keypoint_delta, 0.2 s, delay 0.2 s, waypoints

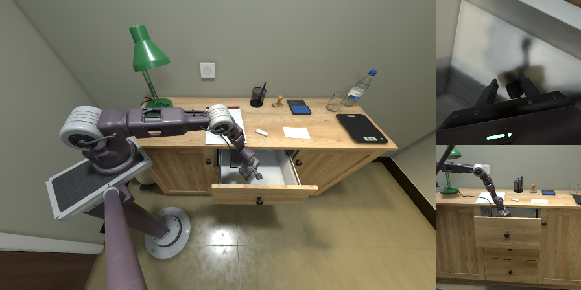R 187 766 382, 21 97 12, -75 24 -62, 56. Camera 1380, 0 79 62, 100 0 0

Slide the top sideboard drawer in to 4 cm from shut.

R500422496500500499500499499
